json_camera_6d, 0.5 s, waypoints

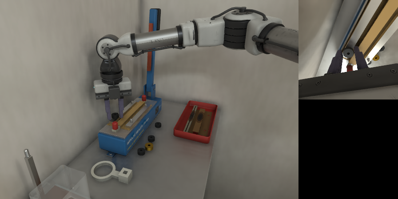R -115 51 667, 0 90 43, 96 -12 26, 30. Base. Camera 428, 0 -90 -43
{"arm": {"position": [-0.115, 0.051, 0.667], "rotation": [-0.292, -0.410, 0.864, 0.956, -0.124, 0.265], "gripper": 0.030}, "base": [0.000, 0.000, 0.000]}

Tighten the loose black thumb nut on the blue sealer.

{"arm": {"position": [-0.115, 0.051, 0.667], "rotation": [0.656, -0.324, 0.682, 0.755, 0.282, -0.592], "gripper": 0.014}, "base": [0.000, 0.000, 0.000]}
